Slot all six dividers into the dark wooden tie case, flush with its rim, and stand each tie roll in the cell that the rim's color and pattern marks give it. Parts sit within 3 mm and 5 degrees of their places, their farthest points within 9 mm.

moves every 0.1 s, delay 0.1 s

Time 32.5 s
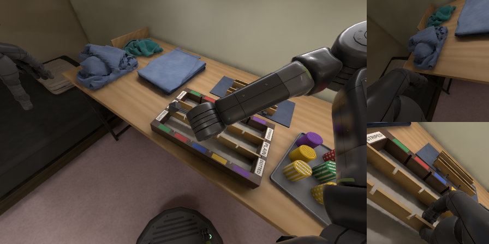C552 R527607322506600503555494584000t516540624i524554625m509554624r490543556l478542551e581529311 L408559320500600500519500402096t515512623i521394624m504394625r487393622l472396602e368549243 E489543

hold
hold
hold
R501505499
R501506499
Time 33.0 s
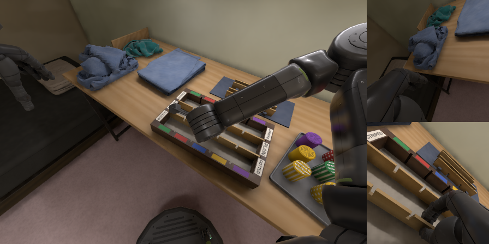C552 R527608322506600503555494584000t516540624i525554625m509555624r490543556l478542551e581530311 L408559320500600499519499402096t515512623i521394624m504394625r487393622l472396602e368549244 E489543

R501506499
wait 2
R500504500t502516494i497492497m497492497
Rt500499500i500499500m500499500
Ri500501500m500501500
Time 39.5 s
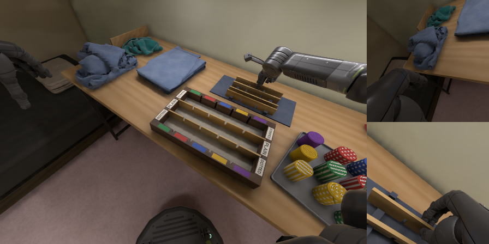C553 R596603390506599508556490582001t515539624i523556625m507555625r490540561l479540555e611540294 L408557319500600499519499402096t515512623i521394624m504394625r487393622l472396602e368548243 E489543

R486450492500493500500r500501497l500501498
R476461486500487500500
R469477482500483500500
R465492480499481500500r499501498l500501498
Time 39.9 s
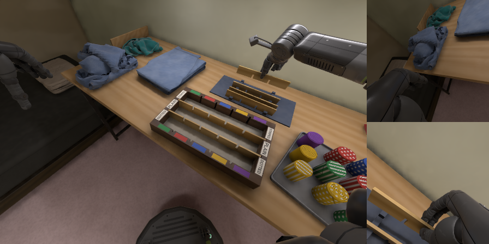C553 R590586387505599509547490588001t515540624i523556625m507555625r490541558l479541553e614534290 L408558319500600499519499402096t515512623i521394624m504394625r487393622l472396602e368548243 E489543

R462498479499479500500e508499490
R462500479499479500500e506498492
R462500479500479501500r500502499
R463500479500479501500
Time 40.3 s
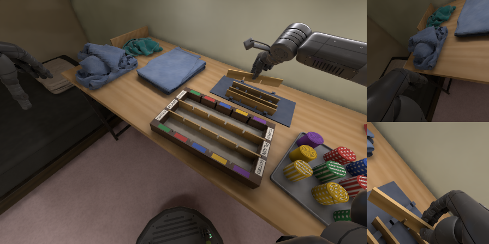C553 R576585379503600509522490597001t515540624i523556625m507555625r490542556l478542551e616534287 L408558319500600499519499402096t515512623i521394624m504394625r487393622l472396602e368548243 E489543

R462499479500478501500
R462499479499479500500
R462499479499479500500
R461500479499479500500e498496501
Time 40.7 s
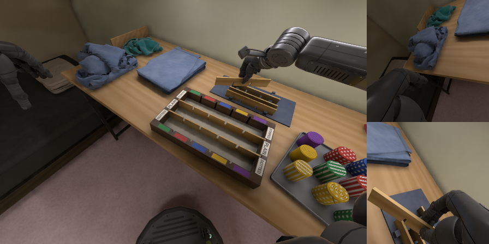C553 R563585373500600510498491600001t515540624i523556625m507555625r490543555l478542551e618535285 L408558319500600499519499402096t515512623i521394624m504394625r487393622l472396602e368548243 E489543

R462500479500479500500
R462499479500479500500
R463499479500479500500
R463499479500479500500
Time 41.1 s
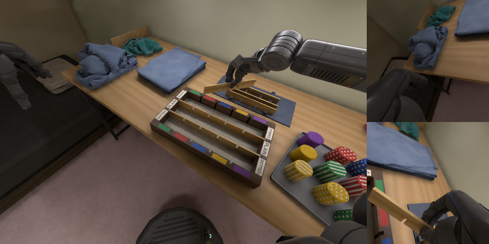C553 R549586365499600509471491595001t515540624i523556625m507555625r490543555l478542551e617534286 L408558319500600499519499402096t515512623i521394624m504394625r487393622l472396602e368548243 E489543

R462500479500479501500
R462500479499479501500e490494509
R462500479499479500500e490494510
R462499479500479500500e487494512
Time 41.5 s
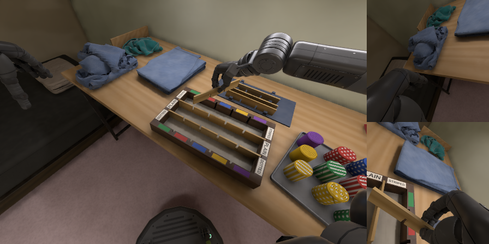C553 R532586356496600507443492582001t515540624i523556625m507555625r490543555l478542551e613533290 L408558319500600499519499402096t515512623i521394624m504394625r487393622l472396602e368548243 E489543

R462499479500479500500
R462502479500479500500
R460508478500480500500
R464512480500485500500
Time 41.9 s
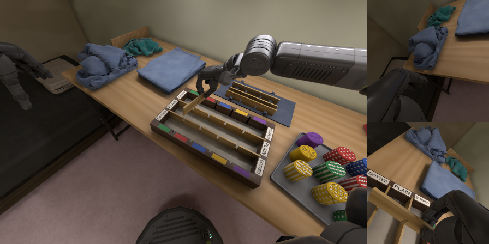C553 R518587349495600506423492563001t515540624i523556625m507555625r490543555l478542551e608533296 L408558319500600500519499402096t515512623i521394624m504394625r487393622l472396602e368548243 E489543

R472515484499491500500
R484512490500496501500
hold
hold
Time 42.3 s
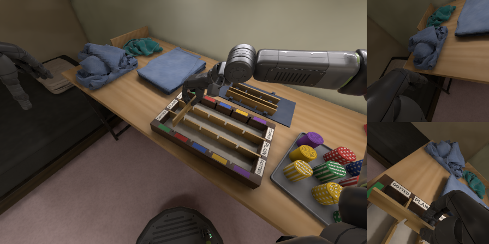C553 R508592344494600505416492553001t515540624i523556625m507555625r490543555l478542551e604534299 L408558319500600499519499402096t515512623i521394624m504394625r487393622l472396602e368548243 E489543

R501499500
hold
R500500500
R501504500500499499500e498497501
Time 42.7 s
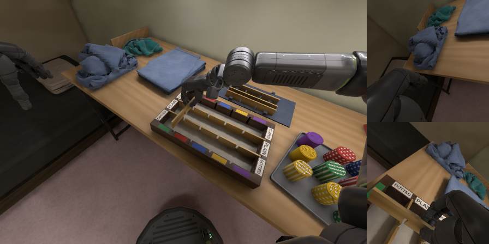C553 R508593344493600505416492553001t515540624i523556625m507555625r490543555l478542551e604534299 L408558319500600500519499402096t515512623i521394624m504394625r487393622l472396602e368548243 E489543

R501508500499498499500
R501509500
R501509499
R501507499
